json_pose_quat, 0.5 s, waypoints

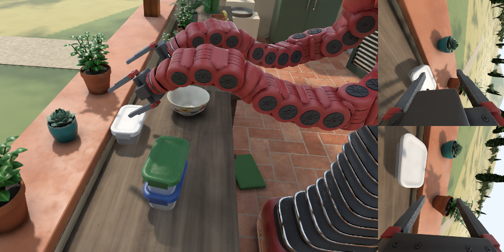R 880 33 203, 83 14 -53, 53 7 85, 80. L 876 235 203, 76 -22 -62, 60 -15 79, 80. Camera 638 890 632, 5 -80 -60, -100 -9 3
{"right": {"position": [0.880, 0.033, 0.203], "rotation": [0.308, 0.571, 0.663, 0.373], "gripper": 0.080}, "left": {"position": [0.876, 0.235, 0.203], "rotation": [0.353, 0.713, 0.548, 0.260], "gripper": 0.080}}

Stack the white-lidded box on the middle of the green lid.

{"right": {"position": [0.894, 0.018, 0.095], "rotation": [0.304, 0.568, 0.671, 0.367]}, "left": {"position": [0.883, 0.220, 0.099], "rotation": [0.341, 0.713, 0.556, 0.259]}}
